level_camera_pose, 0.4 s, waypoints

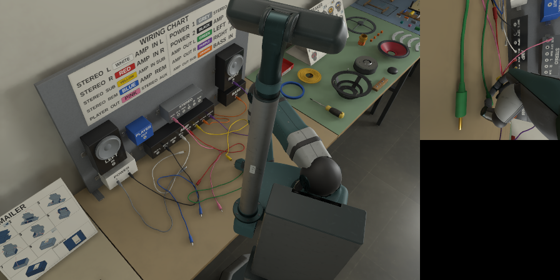R 163 1325 942, 27 79 54, -89 0 45, 1, tips 18 34 106, 18 57 107, 6 44 69. Base. Camera 1326, 0 77 64, 100 0 0
R541831485527579554411500545001t500500500i500500500m500500500 B500500500

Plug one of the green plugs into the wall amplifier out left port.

R541831486527570566407500537000i500498499m500500501
